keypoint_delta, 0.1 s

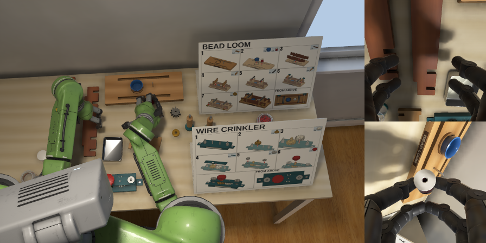R -109 1377 620, 10 68 72, -45 -62 64, 17, tips 18 -16 146, 18 17 146, -18 5 141, -18 -6 142. L -346 1389 553, 0 100 0, 100 0 3, 70, tips 18 43 146, 18 -43 147, -18 -43 147, -18 43 147. Base. Camera 1469, 0 93 37, 100 0 0

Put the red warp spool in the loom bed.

R498493515489498501514514486t500517493i500475489m500489495r500511495 L500500500505500500496500500t500501500i500500500m500500500r500500500 B500500500
